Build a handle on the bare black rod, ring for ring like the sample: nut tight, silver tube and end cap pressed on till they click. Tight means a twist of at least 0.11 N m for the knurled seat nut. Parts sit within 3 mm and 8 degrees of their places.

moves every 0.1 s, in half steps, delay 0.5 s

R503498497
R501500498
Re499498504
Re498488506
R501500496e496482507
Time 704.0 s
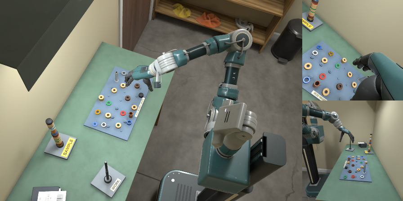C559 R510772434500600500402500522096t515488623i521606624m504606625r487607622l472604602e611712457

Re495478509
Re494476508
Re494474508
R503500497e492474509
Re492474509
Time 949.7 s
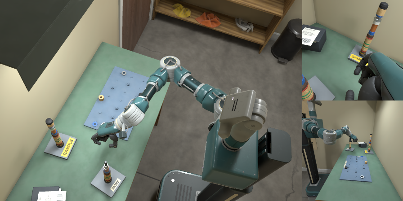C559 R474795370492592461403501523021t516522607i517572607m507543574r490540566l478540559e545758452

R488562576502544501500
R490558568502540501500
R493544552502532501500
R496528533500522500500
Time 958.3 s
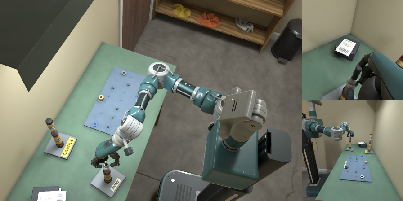C559 R478782340505591460401500489018t517524606i517570608m507543573r490540564l479539558e531754438

R496486570501504498500
R501502589501512498500e552492556
R506520602504518498500
R511530608504522498500
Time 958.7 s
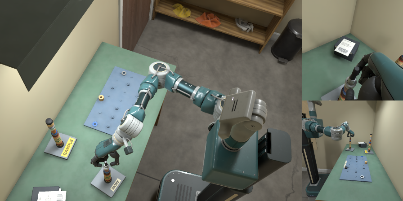C559 R478781341505591460401500489018t517524606i517570608m507543574r490540566l479539559e532754439

R511532608504524498500
R510532607504524498500
R510532607504524498500
R510532607504524498500e576492543
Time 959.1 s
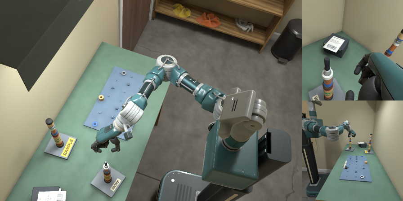C559 R478780358503592460400501494022t516521606i516573608m507543574r490540566l479539560e539752448

R511532608506524499500
R510532607506522499500
R511532606505522497500
R510532607505524497500
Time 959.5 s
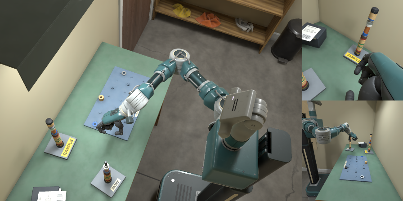C559 R480787381497593462401502511022t516521606i516573608m507543574r490540566l479539560e555754460

R511532608504524498500
R511532608504524498500
R511532608506524499500
R510530607506524499500
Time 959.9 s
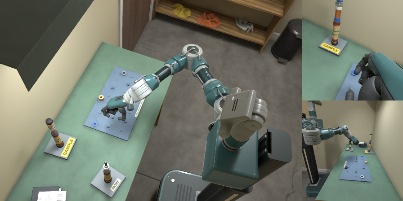C559 R482794404492594466404502528022t516521606i516573608m507543574r490540566l479539560e571753467

R510530607504524498500e539488506
R510532607504524498500e530488504
R510532607506524499500
R511532606506524499500
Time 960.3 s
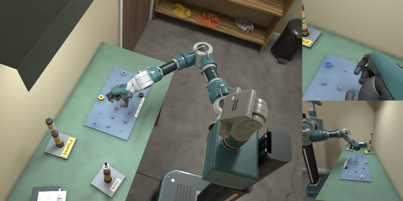C559 R484801428489595470410503544022t516521606i516573608m507543574r490540566l479539560e584752471

R511530606504524498500
R510532607504524498500
R511534606506524499500
R510540597506522499500
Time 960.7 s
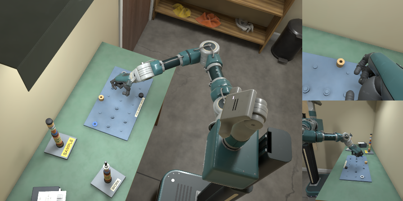C559 R486808451485596475419502559022t516521606i516573608m507543574r490540566l479539560e592750472

R509544586504520498500
R506540562504516498500
R504528539503512500500
R503514515
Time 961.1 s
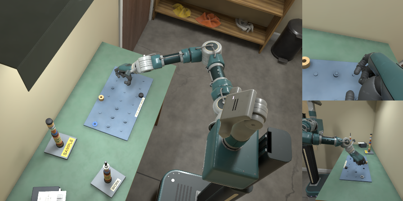C559 R488815474482596480431502572022t516521606i516573608m507543574r490540566l479539560e595750472

hold
R501498498
hold
R501500498
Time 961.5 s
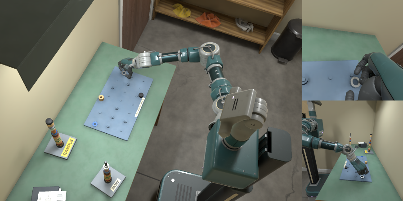C559 R489823491481597485440501580022t516521606i516573608m507543574r490540566l479539560e594753472

R502504504
R502510510
R501516511
R501520511t501503500i501497500
R501518506t501508500i501491500e488504498
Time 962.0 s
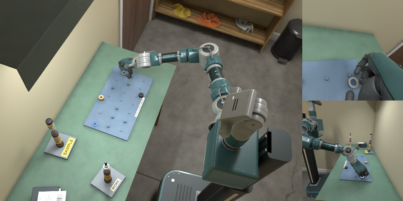C559 R489825492481597486442500581022t516521606i516573608m507543574r490540566l479539560e593754472

R501516498t500504500i500499499e490498499
R501508496502502501500t500503499i500498499m500500499r500500499l500501499e493502499
Rt500501500i500496500m500500501r499500500l500501500
Ri500496500
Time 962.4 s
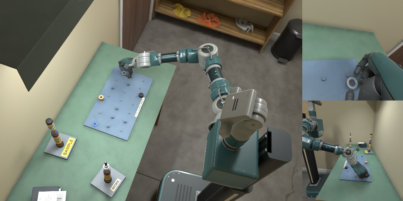C559 R489828495481597486442500581022t516521606i516573608m507543574r490540566l479539560e592754472

R501498498t501502500i501496500r500500501l500500501
Rt500500499i500499499
Rt500503499i500497499m500500497r500500498l501500498
Rt500505498i501496498r500500497
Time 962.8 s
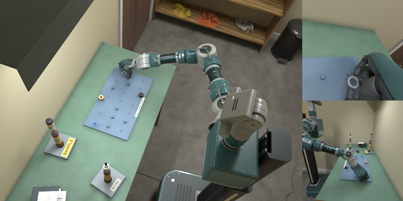C559 R489831495480597486442500582015t517526606i517569607m507543573r490540566l479539559e591755471

Rm500500497r500500497l501500497
R503496497t500506498i501494498m500500497r500500497l501500497
R503486497m500500497r500500497
R501472498500498500500m500500497r500500497l500500498
R500454497500494500500m500500497r500500497l500500498
R501442490500490500500
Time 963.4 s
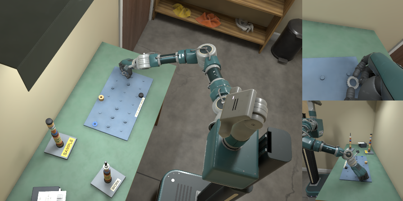C559 R489831495480597486442500582012t517527606i518565607m507543572r490540564l479540558e591755471

R499436457500484500500t501506498m500500497r500501497l500501498
R496440424500480500500
R492446400500478500500m500500497l500501498
R493452396500478500500
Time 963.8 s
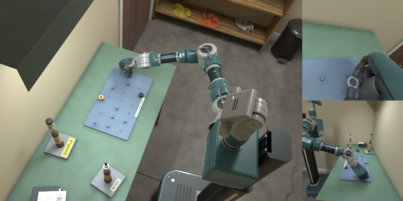C559 R489828495480597486442500582011t517528606i518565608m507543569r490540561l479540555e592754472

R493456393500478500500m500501498r500501499l500501499
R493456393498480499500
R493456390498480499500
R493454390500478500500m500501500r499501499e477492499
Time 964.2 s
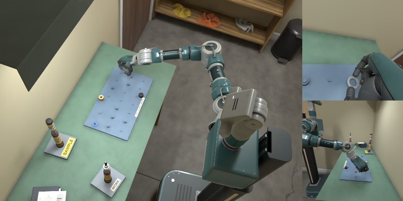C559 R489816487482597484434500575011t517528606i518565608m507543565r490541558l479541553e595750472

R494456391500478500500
R493454393500478500500
R493456393498478499500
R492454391498478499500
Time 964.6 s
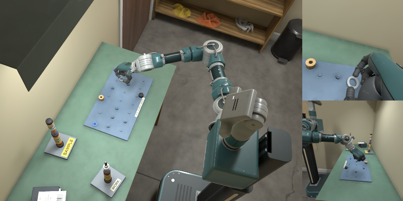C559 R487807466485597482423500564012t518528607i518565608m507544563r490541557l478542551e595749472

R493456390498478499500
R493456390500480500500
R494456391500480500500
R493454393500478500500e436494480
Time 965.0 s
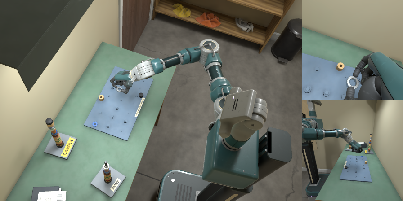C559 R485797443488597480414500551012t518528607i518565608m507545563r490542556l478542551e590749472

R493454393500478500500e431488476
R493456393500478500500e426486470
R494458391500478500500e424490463
R493454390499478502500e424486457
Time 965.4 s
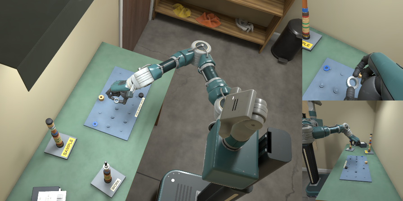C559 R483788421491597478407500538012t518528607i518565608m507545563r490542556l478542551e578749470

R494456391498480499500e423480452
R494458391498480499500t500504498i501495498r500501500
R493460390499478502500t499502499i500497499m500500501
R494466388499478502500m500499502r500500502l501499501
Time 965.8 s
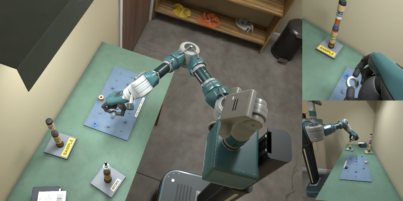C559 R482779398495597477403500523012t518528607i518565608m507545563r490542556l478542551e563748465

R494474391500480500500m500499503l501499502
R495484400500482500500r500499502e442484436
R496492421500486500500
R498496446499490502500m500500501r500500501l500500501
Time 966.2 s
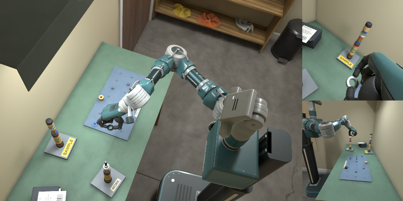C559 R480770376499597476400501508012t518528607i518565608m507545563r490542556l478542551e546744455

R501496474
R502498491
R503500497500500500500
hold
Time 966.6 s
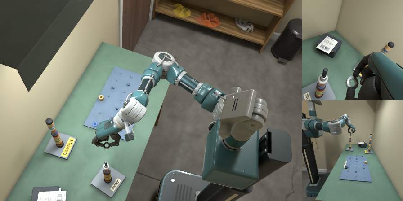C559 R478765354502597476400501493012t517528607i517565608m507544566r490542558l479541553e532741441

hold
hold
R501498483t500504498i501496498m500500499r500500499l500500499
R504500467m500500498
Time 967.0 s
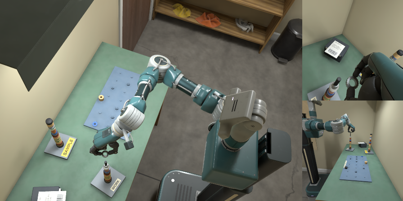C559 R477764347503597476401500488012t517528607i517565608m507544566r490542559l478541554e529740437

R505504460i501495498r500500498l500501498
R504508467r500501498
R503512481
R504518493
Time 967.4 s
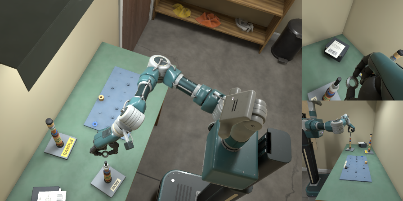C559 R477764347503597476401500488012t517528607i517565608m507544566r490542559l478541554e529740437

R504528498
R501534498
R501534498
R501530498
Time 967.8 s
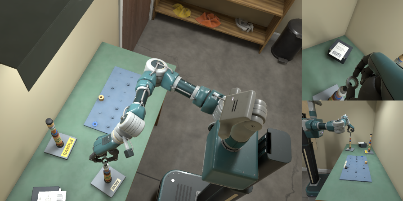C559 R478766340503597476401500488012t517528607i518565608m507544565r490543557l478542552e526740432

R503526497
R501520498
R501522498e503506505
R500528497t500505499i501493498m500501499
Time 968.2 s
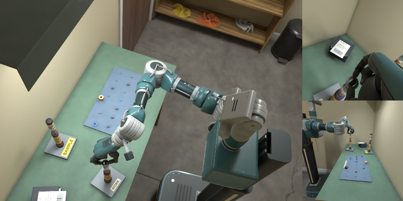C559 R478771340503597476401500488012t517528607i518565608m507544565r490543557l478542552e526743432

R500522497i501492498
Rt500506499i501492498m500501499r500500499
Rt500507498i501492497m500500499
Rt501508498i502491497
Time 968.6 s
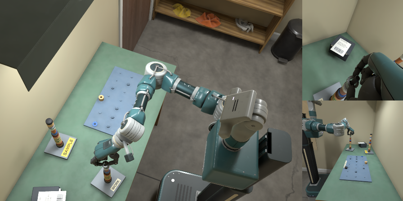C559 R478775340503597476401500488012t517529605i518566608m507544565r490543557l478542552e526746432

R501508498501504498500l500500499
R501506498503526500500
R503504497502550501500i501491497
R504504495502572501500
R503504497500584500500e467484431
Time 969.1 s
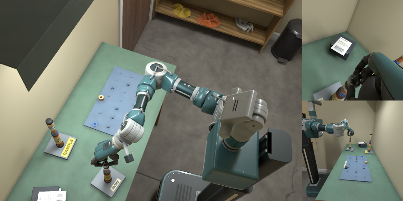C559 R478778340503597476401500488011t517529605i518565607m507545563r490543556l478542552e526747432

R503504497500580500500e468456432
R501500498502568501500t500506498i500493497e478436442
R501498498502542501500t500502499i500498499
Rt500500499i500501500
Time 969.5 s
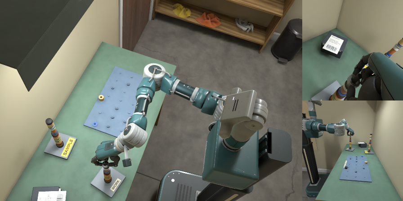C559 R478778340497597476401500512011t517529605i518565608m507545563r490543556l478542551e524746429

Rt500499499i500501500
Rt500498500i500502500
Rt500497500i500502500
Rt500496501i500503500
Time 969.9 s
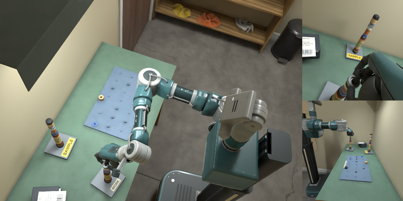C559 R478778340486597480420500559011t517529606i517565608m507545563r490543556l478542551e518739417

Rt500497500
Rt500498499
Rt500500499i500501500m500499505r500498503l500499501
Rm500498507r500498506l501498505
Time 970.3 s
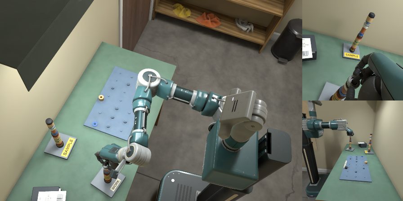C559 R478778340485597481421500562015t517526606i517567608m507545563r490543556l478542551e518737415

Rt500500501m500498507r500498506l501499504
R501500498m500500506r500500503l501498504
Rr500500502l501499504
Rm500501503r500499503l501499504
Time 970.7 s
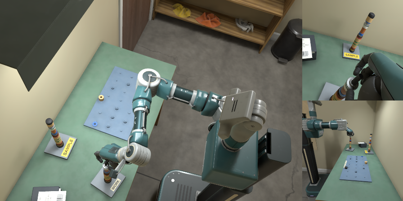C559 R478778340485597481422500562019t517523606i517570608m507545563r490543556l478542551e518737415

Rt499498500i499503500
R503498497500498500500t499496500i499505500r500500502e502484501
R502498494500496500500r500501502e501478498
R502498494500490500500
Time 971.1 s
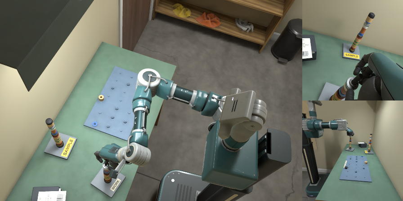C559 R478778340485597481421500562019t517523606i517570608m507543572r490541562l478539556e518737415

R503500497501480498500r500500501
R502500501500458500500
R500498500500436500500
R500500500500416500500e534510575
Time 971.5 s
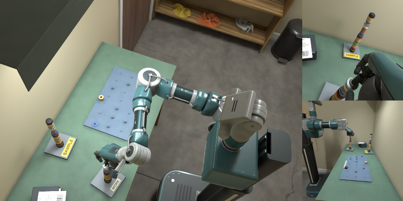C559 R478778340485597481421500561024t516520607i517574608m507544574r490540565l479539559e518736415

R500500500500402500500
R500500500498400499500
R498498499498404499500
R498498496498408499500
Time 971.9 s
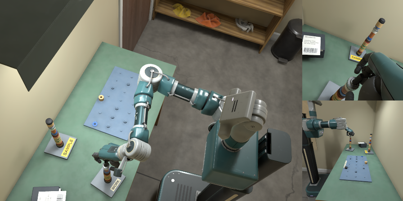C559 R478778340490597478409500542025t516519607i516575608m507544574r490540566l479539559e520735419

R498498496497410500500
R498500496497412500500
R498500496498410499500
R499500494500406500500
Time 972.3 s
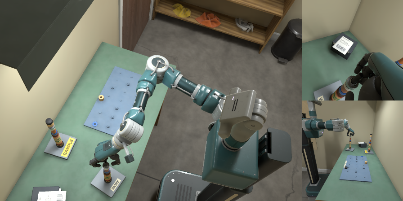C559 R478778340506597478403501477025t516519607i516575608m507544574r490540566l479539559e527738434

R499500494500402500500
R502500494500398500500e460502414
R502498494498406499500
R501496496500422500500
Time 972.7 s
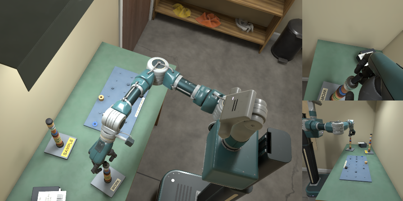C559 R478778340519597485436501423025t516519607i516575608m507544574r490540566l479539559e528743435

R503498497500454500500
hold
R502500501
hold
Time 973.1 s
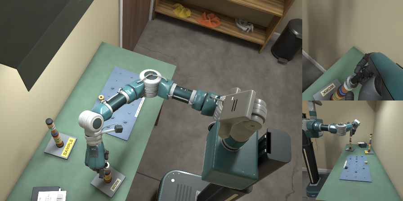C559 R478778340524597501502500400025t516519607i516575608m507544574r490540566l479539559e521747422

hold
hold
R504500498t501505500i501495500
R504500498502500501500t500502500i500497499r500500499
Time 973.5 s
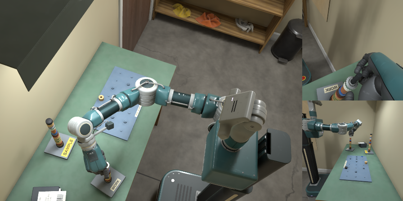C559 R478778340524597507529499404025t516519607i516575608m507544574r490540566l479539559e517746411

R504500498t500501500i500498500r499500500
Rt500505500i500495500
Rt501509500
Rt501509500i501495500
Rt501501500i501495500r501500500
Rt500496499i500498499
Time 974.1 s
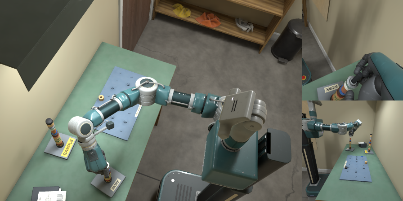C559 R478778340523597507529500404021t517522607i517572608m507544574r490540566l479539559e517746411

Rt500499498i501496498m500500498r500500498l500501499
Rt500504498i501493497m500500497r500500497l500500497
Rt500506498i501493497m500500497r500500497l501500497
Ri501493498m500500497r500500497l501500497
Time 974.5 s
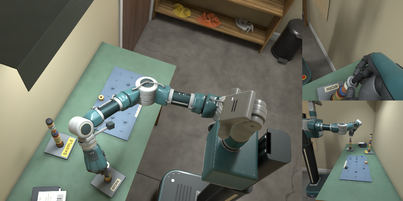C559 R478778340523597507529500404012t517528607i517568608m507544574r489540566l479539559e517746411

Rt500506498i501492497m500500497r500500497
Rt501506498m500500497r500500497l500500498
R501500498500502500500t501507497i502490496m500500497r500500497l500500498
R501500498500508500500m500500497l500501498e504494511
